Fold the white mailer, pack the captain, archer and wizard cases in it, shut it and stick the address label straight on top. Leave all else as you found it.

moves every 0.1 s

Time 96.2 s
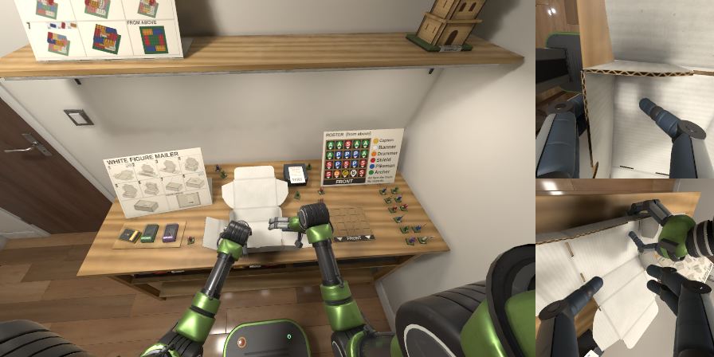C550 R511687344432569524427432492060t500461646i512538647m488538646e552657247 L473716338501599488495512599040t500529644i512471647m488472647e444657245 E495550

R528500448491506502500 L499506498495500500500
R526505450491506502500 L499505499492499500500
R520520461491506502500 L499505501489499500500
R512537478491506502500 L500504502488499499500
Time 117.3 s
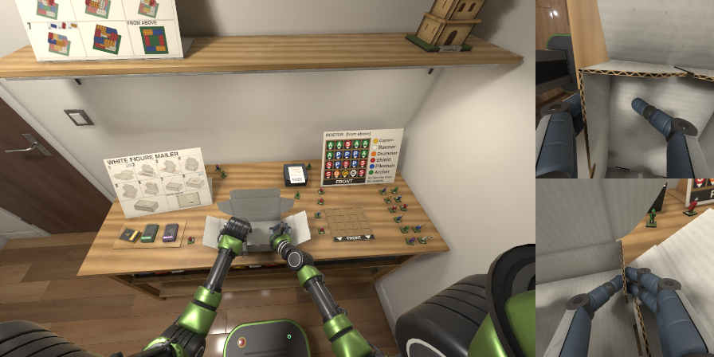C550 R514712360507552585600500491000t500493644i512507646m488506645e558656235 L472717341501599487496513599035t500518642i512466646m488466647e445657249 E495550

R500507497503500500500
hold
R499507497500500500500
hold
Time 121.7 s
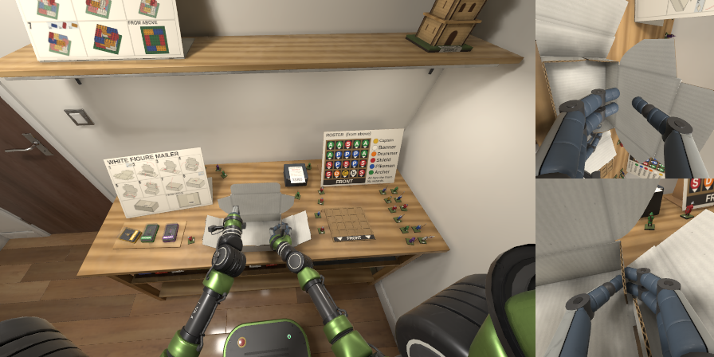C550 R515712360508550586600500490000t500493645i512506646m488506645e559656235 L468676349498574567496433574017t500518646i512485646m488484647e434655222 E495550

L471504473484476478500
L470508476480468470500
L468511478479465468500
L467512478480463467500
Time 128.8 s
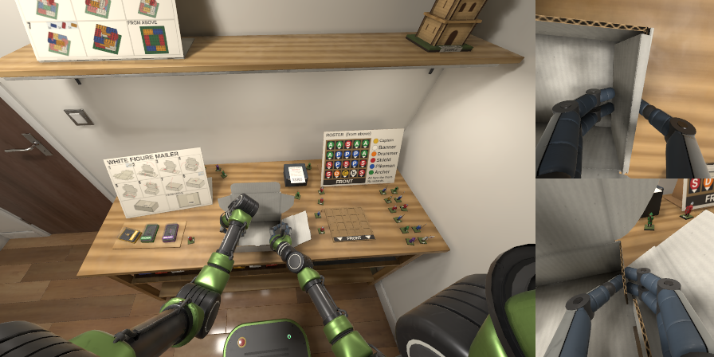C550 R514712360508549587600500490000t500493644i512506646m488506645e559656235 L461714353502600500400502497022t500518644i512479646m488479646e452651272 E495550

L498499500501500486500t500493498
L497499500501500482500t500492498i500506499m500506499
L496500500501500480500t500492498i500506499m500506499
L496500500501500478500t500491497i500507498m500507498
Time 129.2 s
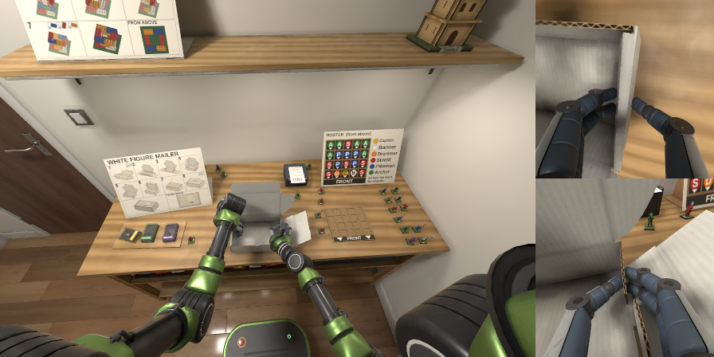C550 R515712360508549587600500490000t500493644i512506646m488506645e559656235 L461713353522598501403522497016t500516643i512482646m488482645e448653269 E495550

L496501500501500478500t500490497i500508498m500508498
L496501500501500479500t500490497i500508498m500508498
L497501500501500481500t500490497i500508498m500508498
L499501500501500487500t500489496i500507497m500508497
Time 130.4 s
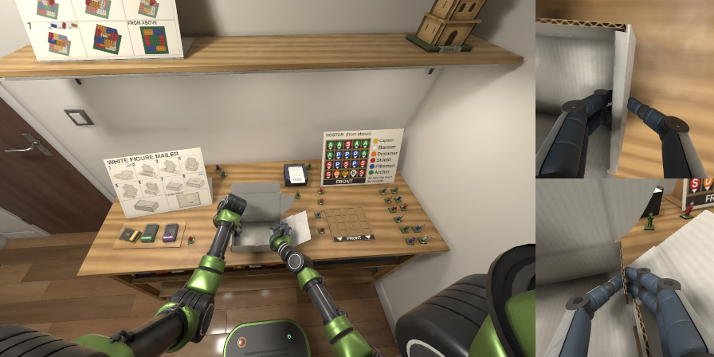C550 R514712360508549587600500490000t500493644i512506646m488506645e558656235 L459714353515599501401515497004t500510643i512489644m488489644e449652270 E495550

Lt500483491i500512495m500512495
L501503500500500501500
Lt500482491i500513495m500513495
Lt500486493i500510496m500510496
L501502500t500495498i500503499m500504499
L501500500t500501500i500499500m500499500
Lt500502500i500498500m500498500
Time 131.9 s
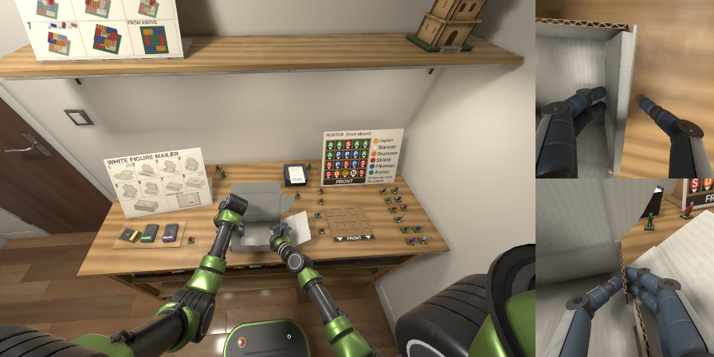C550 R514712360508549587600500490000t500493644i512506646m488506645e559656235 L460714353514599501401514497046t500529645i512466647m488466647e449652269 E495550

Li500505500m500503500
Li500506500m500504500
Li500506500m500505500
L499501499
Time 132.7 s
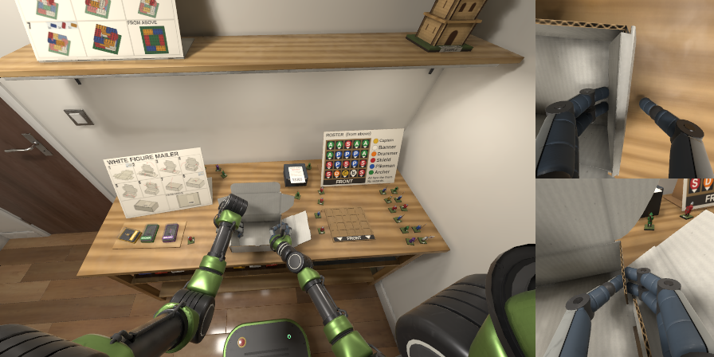C550 R514712360508549587600500490000t500493644i512506646m488506645e559656235 L460714353514599501401514497041t500529645i512471647m488471647e449652269 E495550

Li500504499m500503499
L500500502499500501500t500497501i500502500m500502500
L502501510497500504500t500496501i500501500m500501500
L504501517494500507500t500495500i500499500
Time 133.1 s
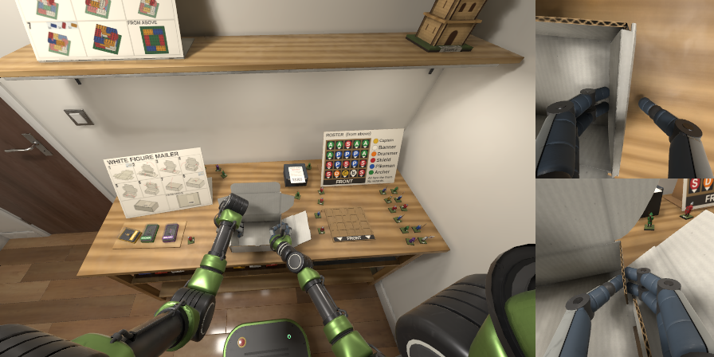C550 R514712360508549587600500490000t500493644i512506646m488506645e559656235 L460715353512599499401512496038t500527646i512472647m488472647e450652271 E495550

L502499516t500494500i500500499
L497497509t500494500i500500499
Lt500495500i500501500
Lt500494500i500499501
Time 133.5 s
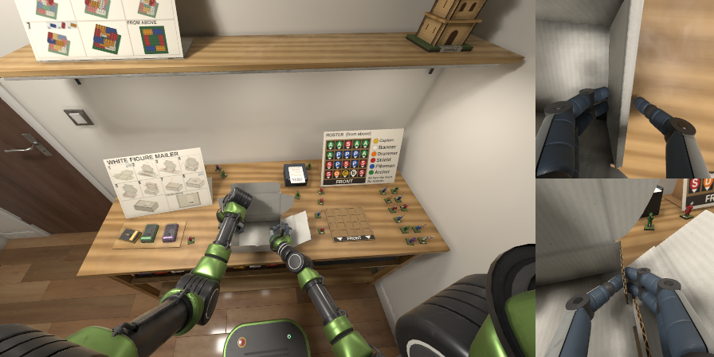C550 R514712360508549587600500490000t500493644i512506646m488506645e558656234 L459714357508600495400508496033t500521646i512471646m488470647e452649277 E495550

Lt500494499
Lt500494500m500502499
Lt500495500
Lt500495500m500502499
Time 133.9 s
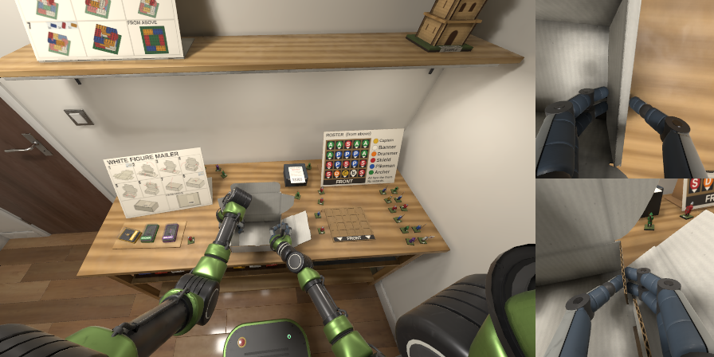C550 R514712360508549587600500490000t500493644i512506646m488506645e559656235 L459714357508600495400508496027t500514646i512470647m488470647e452649278 E495550

Lt500495500m500501500
Lt500495500
Lt500498499i500503499m500503499
Lt500494496i500508498m500508498
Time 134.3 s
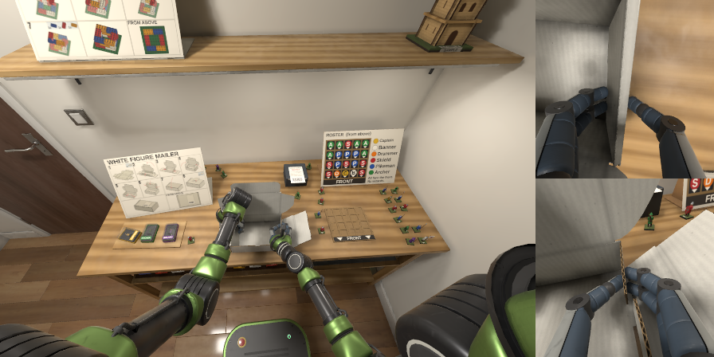C550 R515712360508549587600500490000t500493644i512506646m488506645e559656235 L459714357508600495400508496024t500511646i512470647m488470647e452649278 E495550

Lt500490494i500512497m500512497
Lt500489494
Lt500482490i500514496m500515496
Lt500476486i500517495m500517495
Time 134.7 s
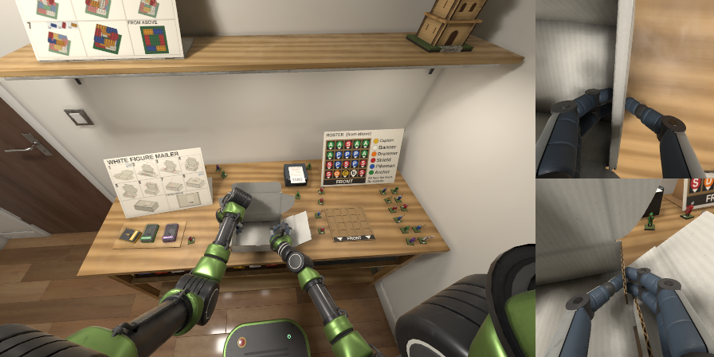C550 R515712360508550586600500491000t500493644i512507646m488506645e559656234 L459714357507600495400507496008t500506642i512480644m488480644e452649277 E495550

Lt500477486m500515495
Lt500477487i500514496m500514496
Lm500513495
hold
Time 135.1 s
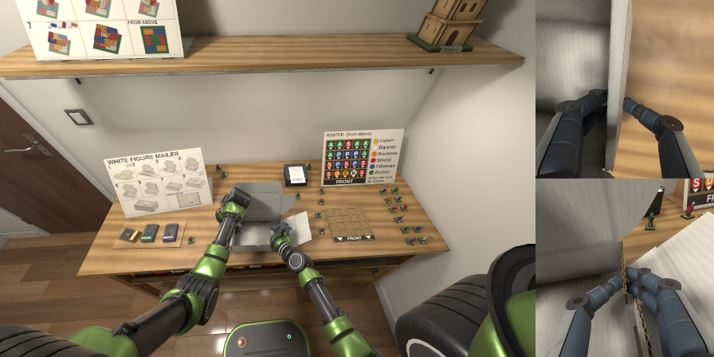C550 R515712360508550586600500491000t500493644i512507646m488506645e559656234 L458714357507600495400507496003t500503642i512483645m488483644e452649277 E495550

Lt500478487i500513495
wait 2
Rt500520489i500485492m500484493 Lm500513495
Rt500506497i500495498m500495498
Rt500499500i500501500m500501500
Rt500498500i500502500m500502500
Rt500497500i500503500m500503500 L504499499
Rt500496500i500505500m500504500
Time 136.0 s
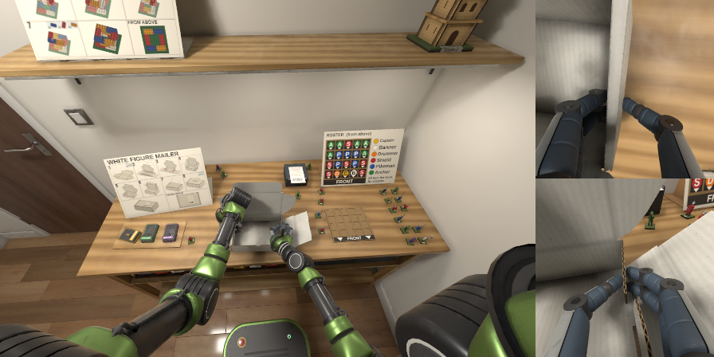C550 R515712359508550586600499492003t500490645i512510647m488509646e559656234 L459714357508600496400507496003t500503642i512483645m488483644e452649277 E495550

Rt500487500i500513499m500512500
Rt500489501i500511500m500511501
Ri500508500
Rm500505501 Lt500481489i500515494m500516494
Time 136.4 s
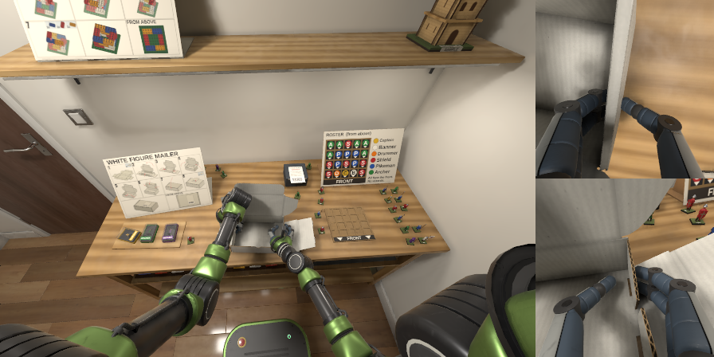C550 R515714358508551586600500491024t500479645i512521646m488520647e558656234 L459714357508600495400508496003t500502641i512482645m488481645e451649276 E495550

hold
Rm500501500
R497498498502500499500
R497497500495500500500
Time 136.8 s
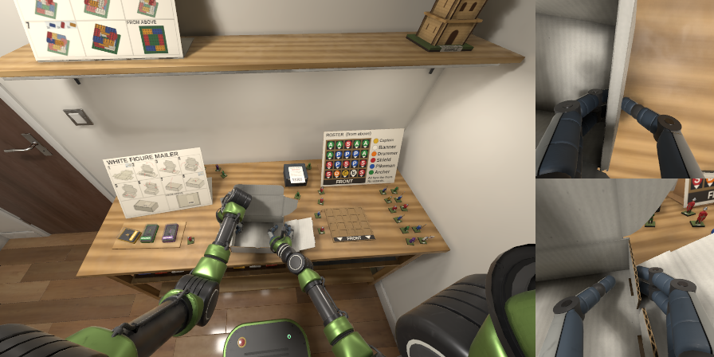C550 R514713358507550586600500491026t500479646i512521646m488522647e559656234 L459714357508600495400508496003t500502642i512482645m488481645e451649277 E495550

R498495501487500501500
R500494502482501501500
R503492501481502501500 L500500499500500501500
R503485500487502500500
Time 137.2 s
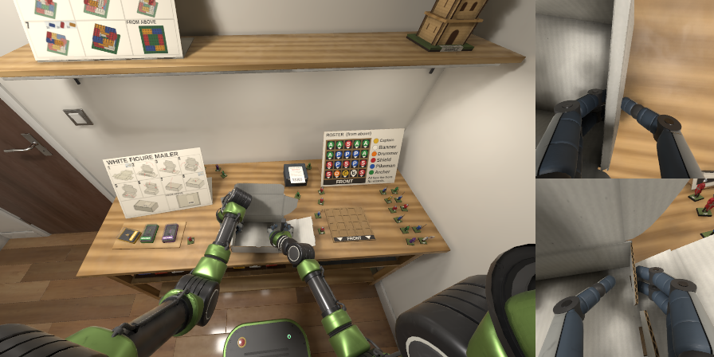C550 R514711359507567574600500491026t500479646i512522646m488521647e557656236 L459714356507600495400507496003t500501642i512482645m488481645e451649276 E495550

R502477499 Lt500480488i500517493m500519492
R501470498
R500465498
R500465499
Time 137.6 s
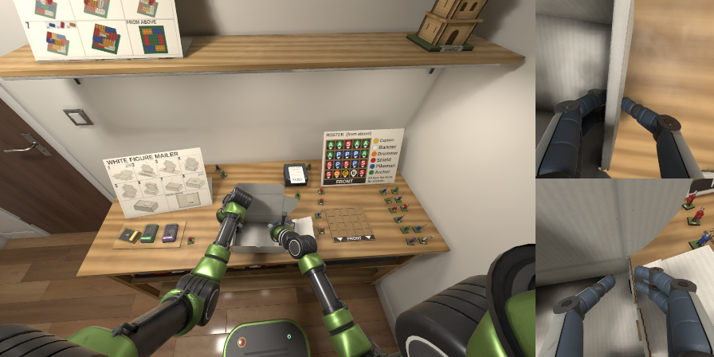C550 R514700358507569572599500490026t500479646i512522646m488521647e557656236 L459714357507600495400507496003t500501642i512482645m488481645e452649276 E495550

R499469499502499498500t500505500i500495500m500495500
R496477495509493489500
R492484491517486479500t500505500m500495500 Lt500481489i500518493
R489487487524480469500t500505500i500495500m500495500
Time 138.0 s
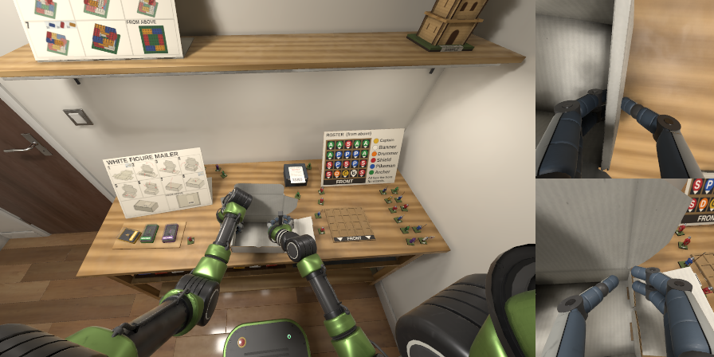C550 R513692357510558581599484500016t500483646i512517646m488517647e559656233 L459714356507600495400507496003t500501642i512482645m488481645e452649276 E495550

R488487485529476463500t500505500i500495500m500495500
R487486485531473460500t500505500i500495500m500495500
R487486485530472459500i500495500m500495500
R488486485530471459500t500504498i500497499m500497499
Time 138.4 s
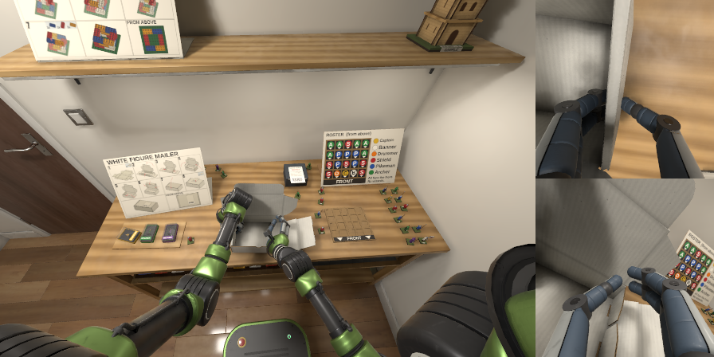C550 R508686352499521598575436514006t500489646i512512647m488511647e565654227 L459714357507600495400507496003t500501642i512482645m488481645e452649277 E495550

R488486486529471459500t500510496i500493497m500492497
R488486486529471459500t500500501i500499500m500499500
R488485486529472458500t500498502
R488485487529472458500t500495502
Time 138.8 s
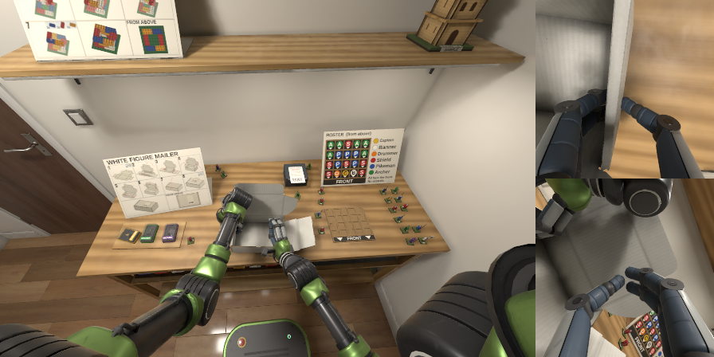C550 R503680348467494594528404503002t500491646i512509646m488509646e568652222 L459714357507600495400507496003t500501642i512482645m488481645e452649277 E495550

R486486488529471457500
R484488489528471457500
R482491490528472457500
R480494492528472457500
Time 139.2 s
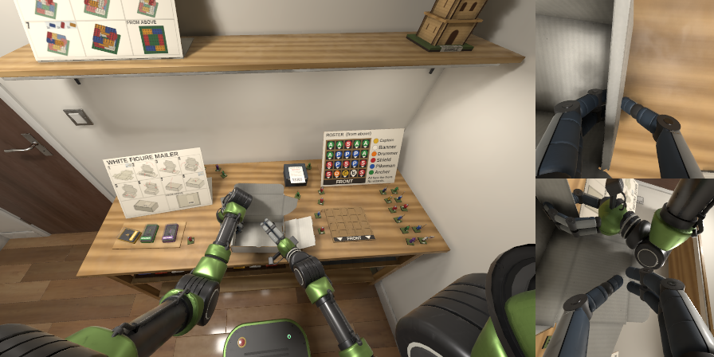C550 R496676344432492573479407470003t500489645i512510646m488510647e565651220 L459714357507600495400507496003t500501642i512482645m488481645e452649277 E495550

R479497494528472456500 L499499500500500498500
R478500496527473456500 L498500500500500493500
R477502497527473456500 L497501500501500488500
R476504498527474455500 L496502500501500485500
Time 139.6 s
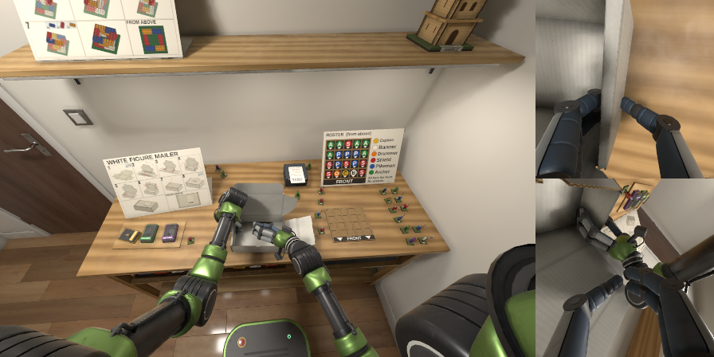C550 R488677342413516546454444431003t500489645i512510646m488510647e563653224 L459714357516599495401516496003t500501642i512481645m488481645e450649276 E495550

R476506498528474455500 L496502500501500484500t500482490i500519492m500520492
R477506498528475455500 L496502501501500483500
R477506499528475455500 L496502500501500484500
R476506498528476455500
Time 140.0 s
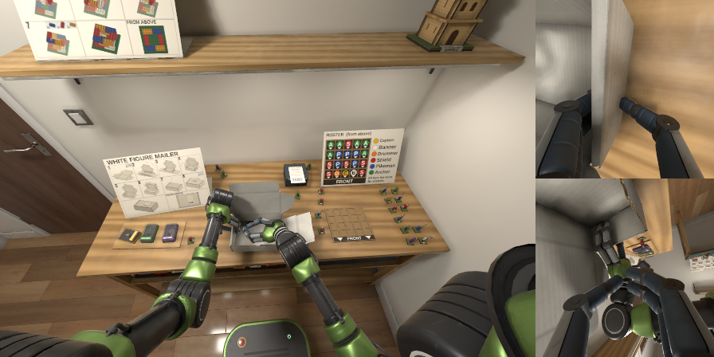C550 R479680341421553530463498407003t500489645i512510646m488510647e562655232 L458715357535593496406535497003t500500642i512481646m488480645e446650275 E495550

R475507498528477455500 L499500499500500495500t500484491i500521491m500522491
R473509498527479458500
R471513498524482463500
R464523500516489477500
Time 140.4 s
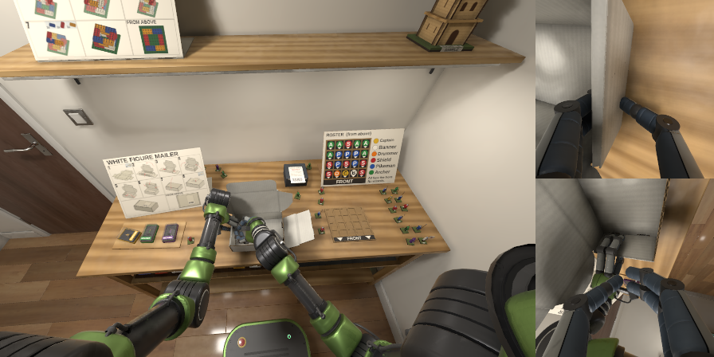C550 R470685341447577534497539408003t500489645i512510646m488510647e559657242 L458716357537593496407537496003t500500642i512481646m488480646e445650274 E495550

R461532502507495489500
R466533503
R477527503
R488516501
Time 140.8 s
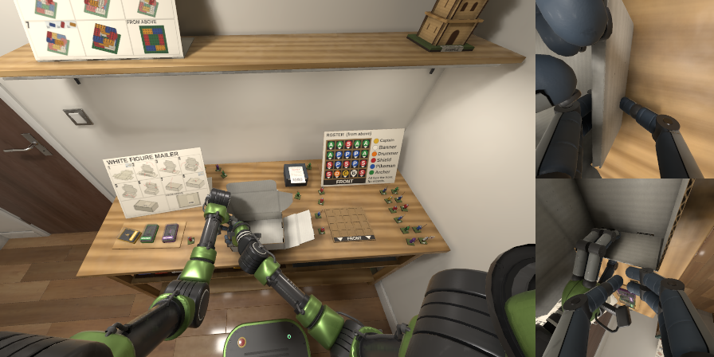C550 R459696343450579536502542409003t500489645i512510646m488510647e552657249 L458716357537593496407537496003t500500642i512481646m488481646e446650274 E495550

R496507500
hold
R501500499 L500499499
Lt500485492m500522490
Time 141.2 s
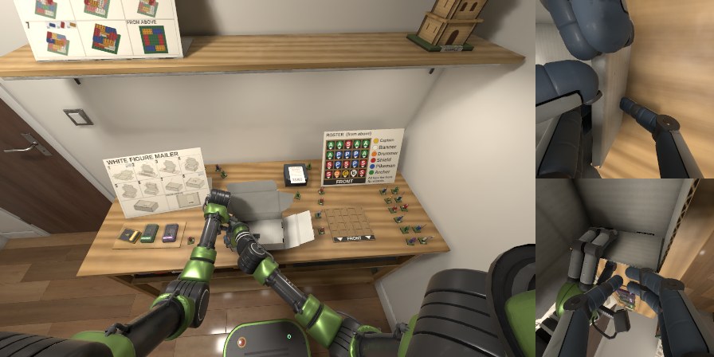C550 R458697343450579536502542409003t500489645i512509646m488510647e551657250 L458716357537593496407537497003t500500642i512481646m488481646e445650274 E495550

hold
Ri500501501
L500498499
hold
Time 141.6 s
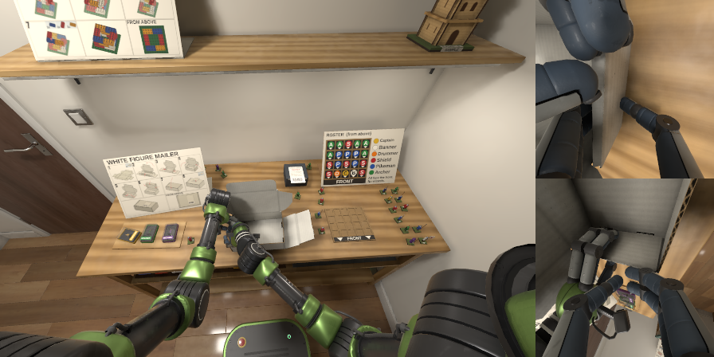C550 R458697343450579536501542409003t500489645i512509646m488510647e551657250 L458716357537593496407537496003t500501642i512481646m488481646e446650274 E495550

Ri500502501
hold
hold
R501501499
R502502499
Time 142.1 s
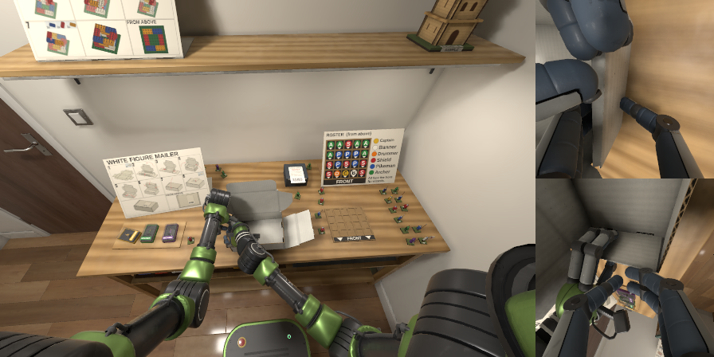C550 R458697343450579536501542409003t500489645i512509646m488510647e551657250 L458715357537593496407537496003t500501642i512481646m488481646e446650274 E495550

R502505498i500503501
R502508498
R502511498 L500499498500500502500
R503513498i500506503 L501499498500500504500
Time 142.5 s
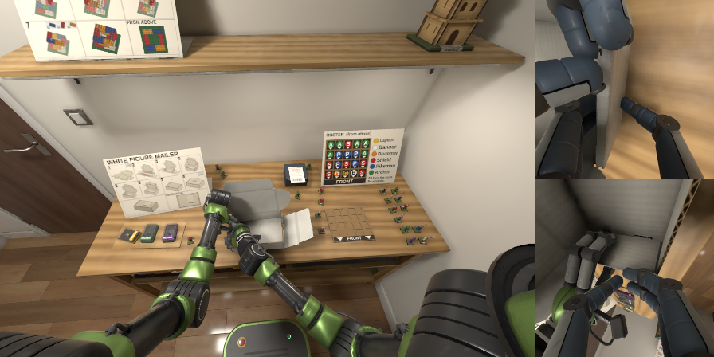C550 R459700342450579536501542409002t500489645i512506645m488510647e552657249 L458716357536593496407536496003t500501643i512482646m488481645e446650274 E495550

R502512498i500508504 L501499499500500505500
R501509497i500507503 L501500499500500506500
R501510498 L501501500500501506500
R500510498i500511504 L501501500500501506500
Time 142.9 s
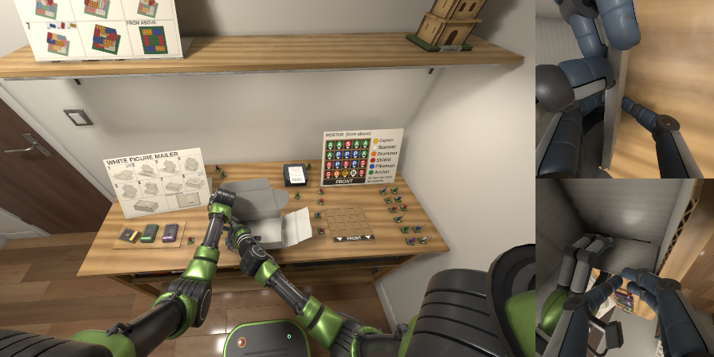C550 R459701343450579536502542409001t500489645i512505645m488510647e552657250 L457716358529596495404529497003t500502643i512482645m488481645e446650275 E495550

R500510499i500512504 L500501500500500504500
Ri500513504
Ri500515504 L500502500500500501500
hold
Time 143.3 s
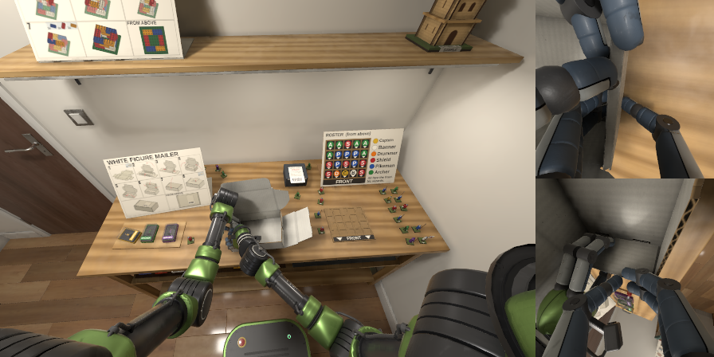C550 R459701343450579536502542409001t500489645i512505645m488510647e551657250 L457716358526596495403526497003t500502643i512482645m488482645e447650276 E495550

Ri500517505
Ri500518505
Ri500519505
R500511499
R500512499499500501500i500520505
R500515499497500501500t500500501i500521506
R501517499496500500500i500522506 L500502500500500501500
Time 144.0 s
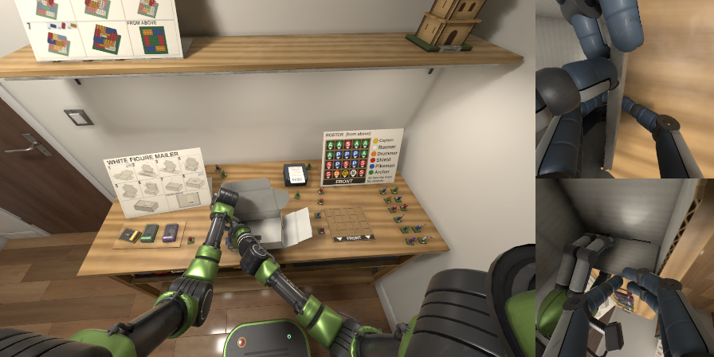C550 R459701343449579534501541409001t500489645i512505645m488510647e551657250 L457716358526596495403526497003t500502643i512482645m488482645e447650276 E495550

R502519498496500500500i500523506 L500503500500500502500
R503521498496500499500i500524506 L500504500500500503500
R503523498496500499500i500525506
hold
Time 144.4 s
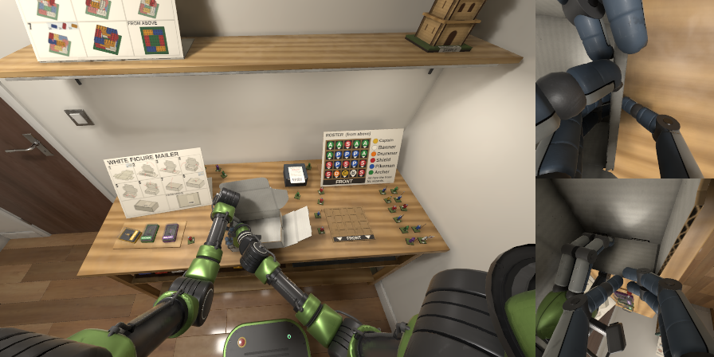C550 R459701344448579532501538408001t500489645i512506645m488510647e551657251 L457716358523597496403523498003t500502643i512482645m488482645e448650277 E495550

Ri500526506
Ri500527506
Rt500500502
Ri500528506
Rt500499502i500529506
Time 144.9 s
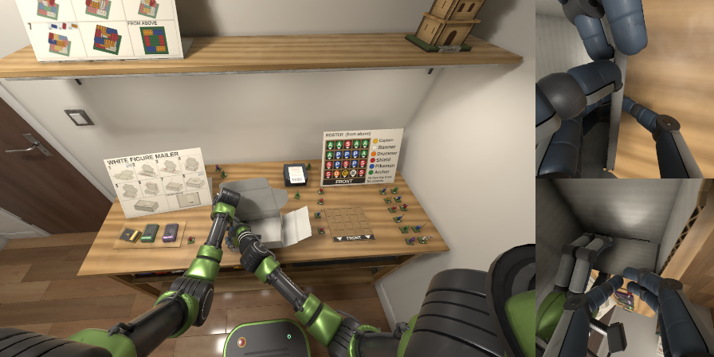C550 R459701344448579532500538408001t500490645i512507645m488510647e551657252 L457716359523597496403523498003t500502643i512482645m488482645e448650277 E495550

Ri500529506
R503522498i500529506
R502516499498499499500i500530506 L500503500
R501509500499500499500t500498502i500530506 L500502500
R499502500500500500500i500530506
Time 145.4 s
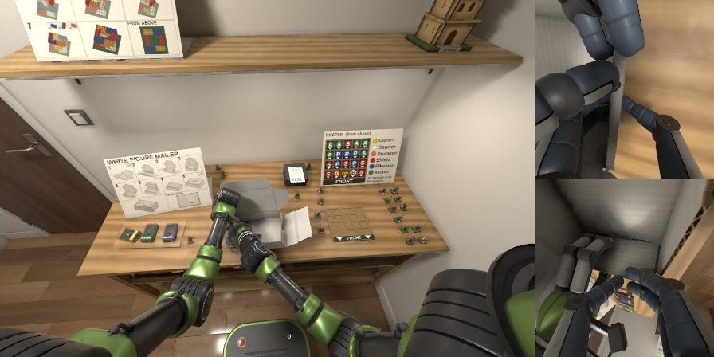C550 R459701344449580532501538407002t500491645i512510647m488510647e551657251 L458715358523597496403523497003t500502643i512482645m488482645e448650277 E495550

R497497500t500497502
R497494500500500495500 L500502500500500501500
R498494500499500490500t500499499i500523504
R500496500499500488500t500501499i500517502
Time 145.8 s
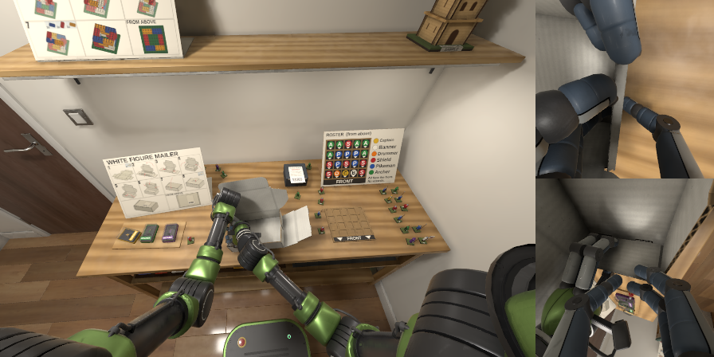C550 R460699344454583532502537407012t500488647i512524651m488510647e550657251 L458715357523597495403523498003t500502643i512482645m488482645e448650275 E495550

R501499501499500489500i500509501
R501500501499500492500t500501499i500503500
Ri500498499
Ri500493498
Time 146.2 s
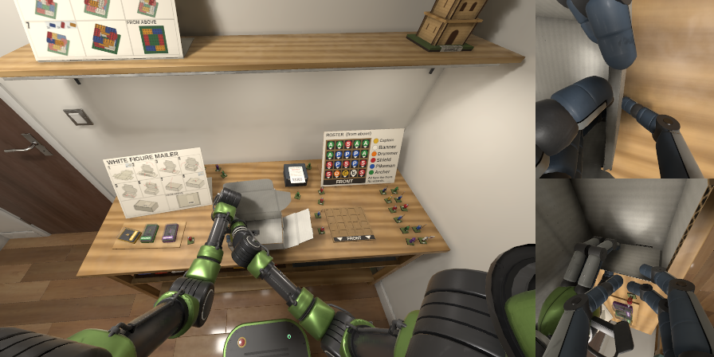C550 R460699345463588531507536407013t500489646i512529651m488510647e547657254 L458715357523597495403522498003t500502643i512482645m488482645e448650276 E495550

R500500499i500489498
Ri500485497 L499502499
Ri500487497
hold
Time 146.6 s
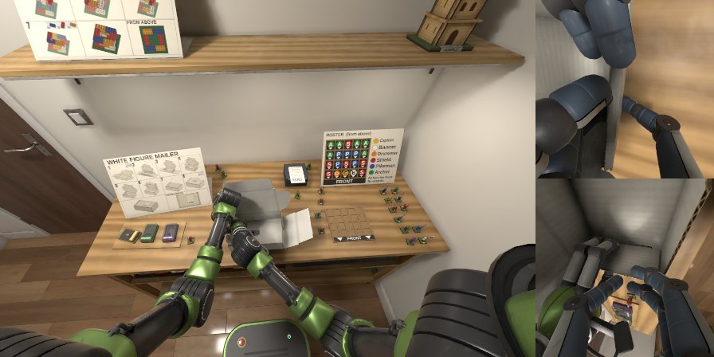C550 R460699345463588531507536407006t500489645i512515648m488510647e547657254 L458715357522597495403522498003t500502643i512482645m488482645e448650275 E495550

Ri500495498
R502500499
R503500499
R503503499
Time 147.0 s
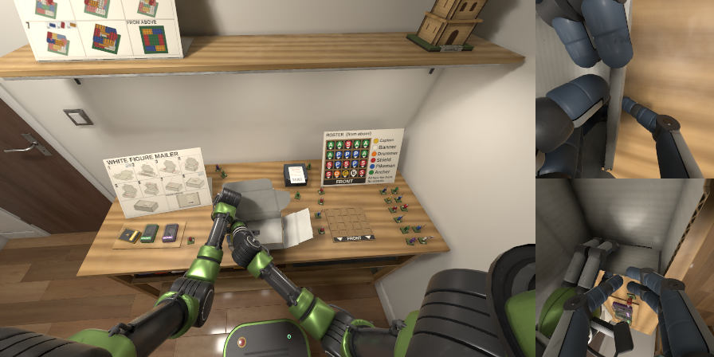C550 R461699344463588531507536407004t500489645i512510646m488510647e547657254 L458715357522597495403522498003t500502643i512482645m488482645e448650275 E495550

R502506500
R502509500
R502511499 L499503500500500502500
R503512499m500502501 L499504500500500503500
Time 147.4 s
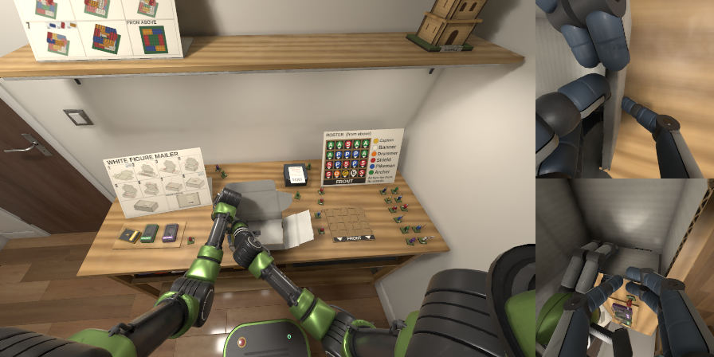C550 R461701345462587531506536407003t500489645i512510646m488508646e547657254 L458715357522597495402522498003t500502643i512482645m488482645e448650276 E495550

R503515499m500503501 L499504500500500503500t500485492i500520491m500521490
R504517500m500504502
R503519500m500505502
R504519500t500502499i500499499m500502501
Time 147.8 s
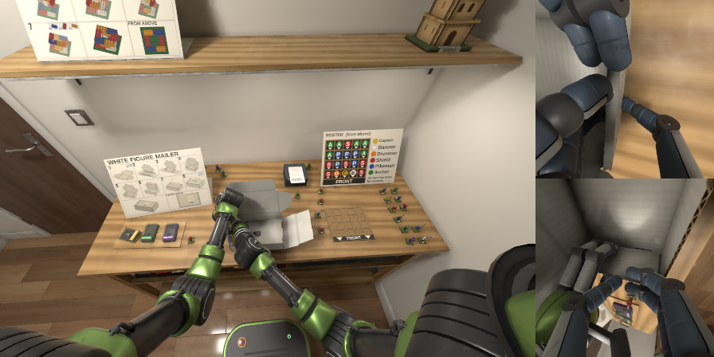C549 R461701346461586532506537407003t500488645i512510646m488506645e548657254 L458716359519598496402519498003t500502643i512482645m488482645e449649278 E495550

Rt500506498i500496498m500499500
Rt500510496i500493497m500496499
Rt500516494i500489496m500493498
Rt500519492i500488495m500490496
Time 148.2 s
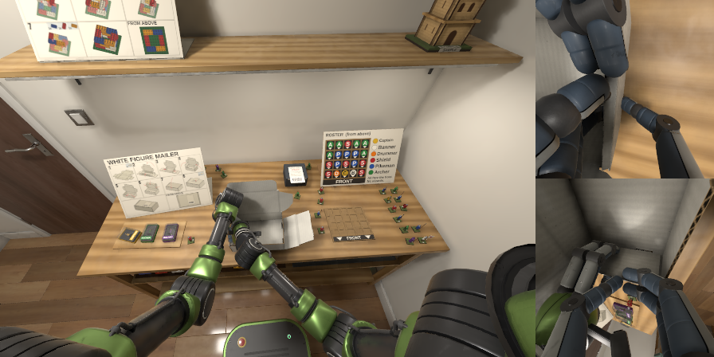C550 R461701346461586533506538408000t500489643i512504644m488503644e548657254 L458716358519598495402519498003t500501643i512482645m488481645e449649277 E495550

Rt500518492
Rt500515494i500496498m500495498
Rt500512496i500499500m500499499
Rt500509497i500501500
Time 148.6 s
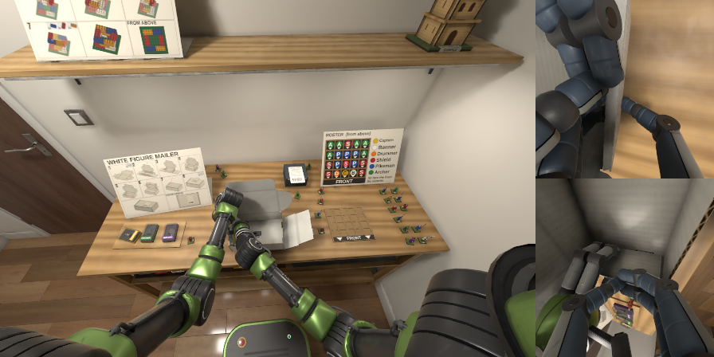C550 R461702346461586533506538408000t500492642i512500642m488499642e548657254 L458716358519598495402519498003t500501643i512481645m488481645e449649277 E495550

R502516497t500508498i500501501m500501501
Rt500507498i500501500
R502517497m500502501 L499504500
R503519497 L499505500500500501500
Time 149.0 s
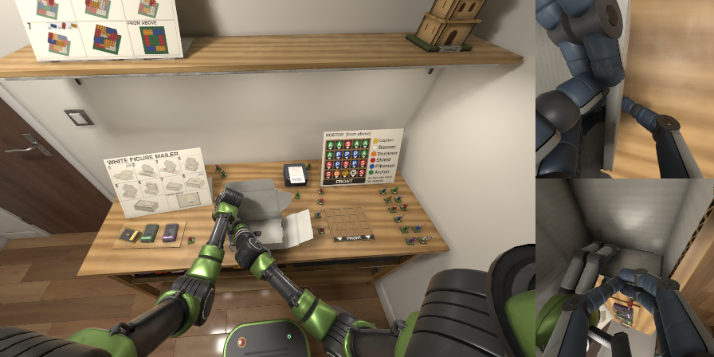C550 R461702346461586533506538408000t500492642i512502643m488500643e548657254 L458716358519598495402519498003t500501643i512481645m488481645e449649277 E495550

R503521497t500506499i500501501 Lt500486494
R504522497t500507499 L499506500500500502500
R504523497t500508498i500499500m500501501
hold
